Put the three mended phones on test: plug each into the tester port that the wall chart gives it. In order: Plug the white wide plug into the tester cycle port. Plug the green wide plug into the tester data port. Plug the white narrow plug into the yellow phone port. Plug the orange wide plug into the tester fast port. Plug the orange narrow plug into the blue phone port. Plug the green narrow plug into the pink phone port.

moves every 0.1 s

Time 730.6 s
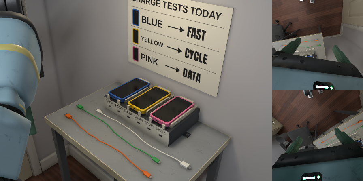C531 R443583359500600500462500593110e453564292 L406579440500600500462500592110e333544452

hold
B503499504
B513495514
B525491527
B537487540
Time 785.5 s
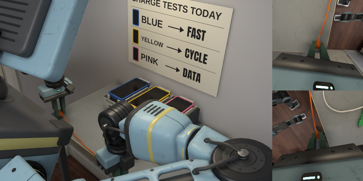C531 R487652375500600500579500561011e540583320 L427652453500600500421500439015e355596481

R501491501500498500500 L508488497500506500500
R501486501501496500500 L513484494500510500500
R501484502500495500500 L517483492500513500500
R502483502500494500500 L518487493500514500500
R502484503500493500500 L517493494500514500500
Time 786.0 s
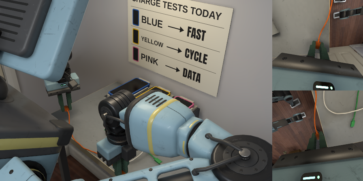C531 R488644376500600500573500568011e539580318 L435644450500600500409500458015e364593482

R502486503500493500500 L517496494500514500500
R502489502500493500500e498493498 L517497494500515500500e520495498
R502491502500493500500 L517497494500515500500
R503491503500493500500 L516497494500515500500
R503491504500493500500 L516498495500515500500
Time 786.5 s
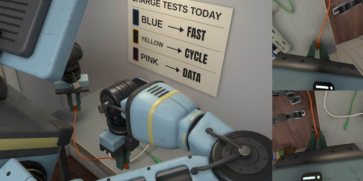C531 R489638377500600500563500577011e538578318 L444642447499600500401499485015e374591481

R503492503500493500500 L516499496500514499500
R502492503500493500500 L516499496500514499500
R502492504500493500500 L515499496500515500500
R503493504500493500500 L516500497500515500500
R504494504500493500500 L516500497500515500500
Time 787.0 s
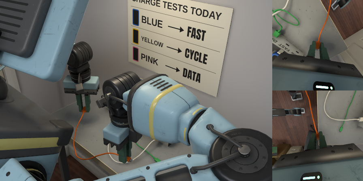C531 R491634379500600500552500585011e538577318 L453642445500600500401500513015e383592480

R504495504500493500500 L516500497500514500500
R503495505500493500500 L517501497500514500500
R502495505500493500500 L517502497500515499500
R503496505500493500500 L517504497500515499500e515499495
R503497505500493500500e499498502 L517506497500515500500
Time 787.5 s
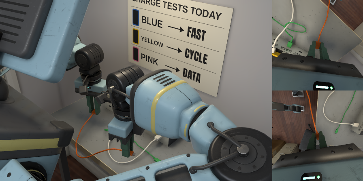C531 R493631382500600500541500591011e538577319 L462643444500600500408500540015e392593477

R503497505500493500500 L517507497501514500500
R503496506500493500500 L518507500500514499500
R503498505500493500500 L519510503500515500500
R504498506500493500500 L522509507500514500500
R504499506500494500500 L523510509500512500500
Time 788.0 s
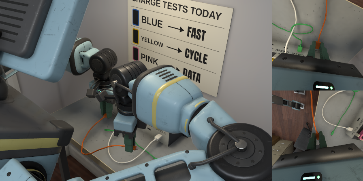C531 R494630385500600500528500596011e537576321 L473648446500600500422500563015e401595474

R503499504500495500500 L518508510500509500500
R502500503500496500500 L512506509501506499500
L506503505
L502501501500500500500
hold
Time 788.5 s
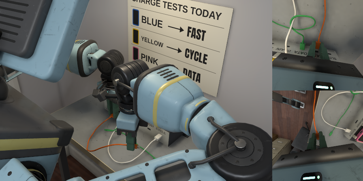C531 R495630386500600500524500597011e538577322 L477650448500600501427500568015e404597472

hold
L499499502
L499499503
L501500503
L502500502
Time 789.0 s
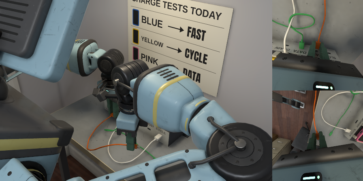C531 R495630386500600500524500597011e538577322 L477650450500600500427500568015e404597472

L502500502
L502500502
L502500503
L502500503
hold
